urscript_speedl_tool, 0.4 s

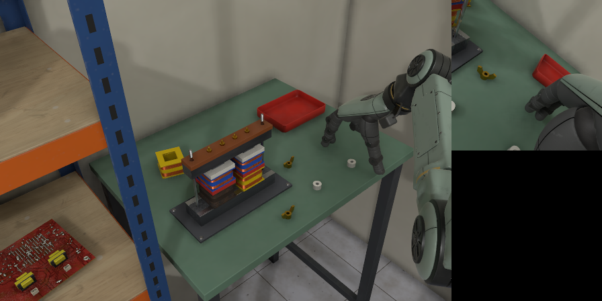R 243 606 759, 0 100 0, -61 0 79, 115, tips 20 -13 147, 31 125 149, 8 125 150, -13 48 80. Base. Camera 1440, -3 61 79, 100 6 0

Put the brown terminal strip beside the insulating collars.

speedl(in_tool([0.060, 0.021, -0.073, 0.00, 0.00, 0.00]), a=5)
rq_move(59)
set_thumb([0.000, 0.036, 0.001])
set_index([-0.001, -0.038, 0.000])
set_middle([0.000, -0.038, -0.001])
set_ring([0.000, 0.000, 0.000])
set_base([0.000, 0.000, 0.000])
